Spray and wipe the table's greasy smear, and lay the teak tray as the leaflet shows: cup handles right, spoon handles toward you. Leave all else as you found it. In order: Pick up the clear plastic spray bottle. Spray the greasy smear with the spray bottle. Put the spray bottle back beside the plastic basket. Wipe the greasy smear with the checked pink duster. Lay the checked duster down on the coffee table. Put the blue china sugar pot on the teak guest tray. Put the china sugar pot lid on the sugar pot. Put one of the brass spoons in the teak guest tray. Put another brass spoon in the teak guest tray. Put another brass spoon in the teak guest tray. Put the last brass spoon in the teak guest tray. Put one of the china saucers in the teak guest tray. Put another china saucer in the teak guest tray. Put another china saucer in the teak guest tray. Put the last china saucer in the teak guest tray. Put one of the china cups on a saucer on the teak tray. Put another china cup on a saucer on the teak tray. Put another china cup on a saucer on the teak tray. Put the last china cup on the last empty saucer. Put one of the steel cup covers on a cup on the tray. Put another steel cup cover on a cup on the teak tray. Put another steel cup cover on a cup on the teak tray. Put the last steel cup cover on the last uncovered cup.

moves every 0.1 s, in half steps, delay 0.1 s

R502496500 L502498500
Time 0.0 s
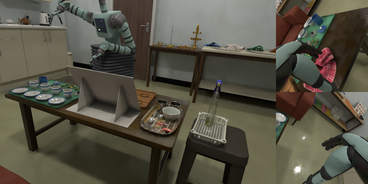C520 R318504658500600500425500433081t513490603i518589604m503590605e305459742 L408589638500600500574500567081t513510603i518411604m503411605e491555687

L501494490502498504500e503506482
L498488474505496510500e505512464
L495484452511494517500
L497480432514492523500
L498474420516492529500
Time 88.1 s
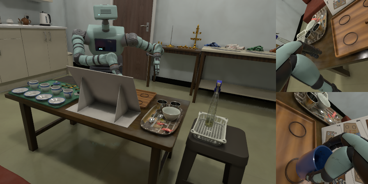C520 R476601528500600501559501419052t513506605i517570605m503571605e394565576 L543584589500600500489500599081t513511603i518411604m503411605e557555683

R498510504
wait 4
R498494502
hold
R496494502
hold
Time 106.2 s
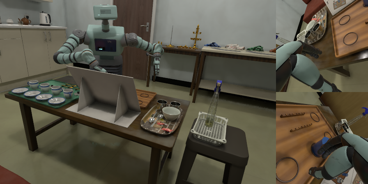C520 R443595540503600498600497492033t513517605i518562605m503562605e356565574 L543584589500600500489500599081t513511603i518411604m503411605e557555684

R451498519502462502500
R453496519502464500500
R453496519500464500500
R451498519500462502500
R451500519502462502500
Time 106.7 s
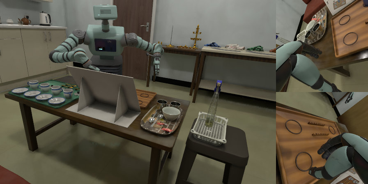C520 R430595545503600499596498526033t513517605i518562605m503562605e348563576 L543584589500600500489500599081t513511603i518411604m503411605e556555684

R451498519502462502500
R451498517502462502500
R451498519500462502500
R451498519500464502500
R453498519502464502500
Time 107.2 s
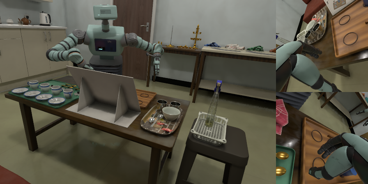C520 R417595550501600499581499558033t513517605i518562605m503562605e342560577 L543584589500600500489500599081t513511603i518411604m503411605e556555684

R451498519502462502500
R451500519500462500500
R453504517500464500500
R455512517500464502500
R457522517500466502500
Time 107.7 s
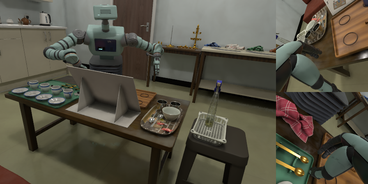C520 R404596555501600500556500583033t513517605i518562605m503562605e337557578 L543584589500600500489500599081t513511603i518411604m503411605e557555684

R465536514500474502500
R475548510500482502500
R488544505500490502500
R494532504
R498514502
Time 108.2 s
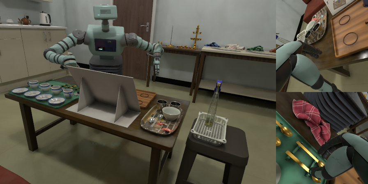C520 R398607557500600500540500592033t513517605i518562605m503562605e336561581 L543584589500600500489500599081t513511603i518411604m503411605e557555683

R500502502500500500500
R500498502
hold
R498500502t500504500i500498500m500498500
R500516502504500498500t500505500i500496500m500495500
R502532500508500497500
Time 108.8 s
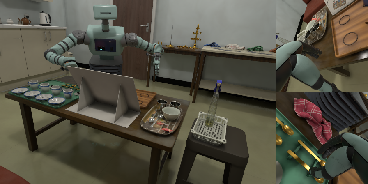C520 R398609557500600500540500592032t513517605i518561605m503562605e336562581 L543584589500600500489500599081t513511603i518411604m503411605e557555683

R502542500506500496500i500500501m501500500
R502544502t500507498i500497499m500499499
R500532502500500498500t500501500i500499500m500499500
R500518502t500506499i500496499m500497500
R500512502t501510497i500493498m500496499e512516505
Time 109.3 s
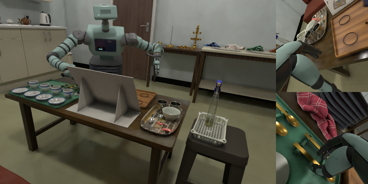C520 R398619557502600505540494591021t513524604i518557605m503558605e339568583 L543584589500600500489500599081t513511603i518411604m503411605e557555683

R498510502t500497500i500500501m500500501
Rm500501501
Rt499491502
Rt499492502i500501500m500501500
Rt499492502
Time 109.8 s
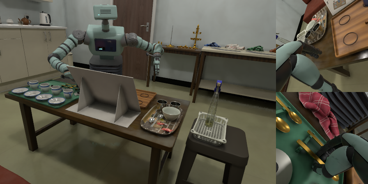C520 R398621558502600505540495591018t513526603i518557606m503556605e340570584 L543584590500600500489500599081t513511603i518411604m503411605e557555683

Rt499491502m500502500
R498494500t499491502
R498490500t499491502
R500490500
Rt500502500
Rt501505499m500499500
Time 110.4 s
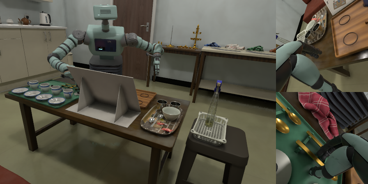C520 R398620557502600505540495591028t512517606i518557605m503557605e340569584 L543584589500600500489500599081t513511603i518411604m503411605e557555683

hold
Rt500506499i500497500m500497500
Rt500506500i500495500m500495500
Rt500505500i500494500m500495500
Rt500505500i500494500m500495500
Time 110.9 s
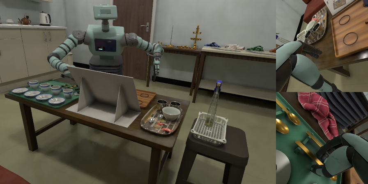C520 R398620557502600505540495591018t513524605i518554606m503555605e340569584 L543584589500600500489500599081t513511603i518411604m503411605e557555683

Rt500505500i500494500m500495500
Rt500505500i500494500m500495500
Rt500505500i500494500m500495500
Rt500500499i500499500m500495500
Rt500504498i500496498m500499499
